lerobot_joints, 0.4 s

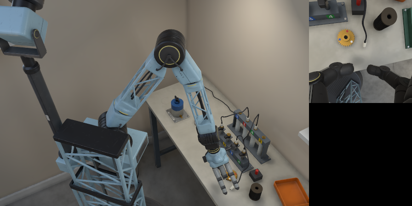R joints 61 30 -16 136 91 5 -19, 184 -503 141, 3 -27 -96, -82 -56 13, 27, tips 0 -27 158, 30 124 157, 0 24 160, -30 124 157. Torso joints 635. Base. Camera -743 -604 1523, 65 31 -70, 36 -93 -7
{"j1.pos": 60.5, "j2.pos": 30.0, "j3.pos": -16.0, "j4.pos": 135.5, "j5.pos": 91.2, "j6.pos": 5.0, "j7.pos": -18.9, "grip.pos": 18, "thumb_x.pos": 0.0, "thumb_y.pos": -26.6, "thumb_z.pos": 157.8, "index_x.pos": 30.3, "index_y.pos": 124.4, "index_z.pos": 157.2, "middle_x.pos": 0.0, "middle_y.pos": 24.1, "middle_z.pos": 159.8, "ring_x.pos": -30.3, "ring_y.pos": 124.5, "ring_z.pos": 156.7, "t1.pos": 634.7, "forward.pos": 0.0, "left.pos": 0.0, "turn_left.pos": 0.0}

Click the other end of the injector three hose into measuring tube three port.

{"j1.pos": 67.4, "j2.pos": 37.6, "j3.pos": -21.0, "j4.pos": 132.5, "j5.pos": 102.3, "j6.pos": 25.0, "j7.pos": -46.5, "grip.pos": 18, "thumb_x.pos": 0.0, "thumb_y.pos": -26.8, "thumb_z.pos": 157.9, "index_x.pos": 30.3, "index_y.pos": 124.1, "index_z.pos": 157.6, "middle_x.pos": 0.0, "middle_y.pos": 24.9, "middle_z.pos": 160.2, "ring_x.pos": -30.3, "ring_y.pos": 124.5, "ring_z.pos": 156.7, "t1.pos": 634.2, "forward.pos": 0.1, "left.pos": 0.0, "turn_left.pos": 0.0}
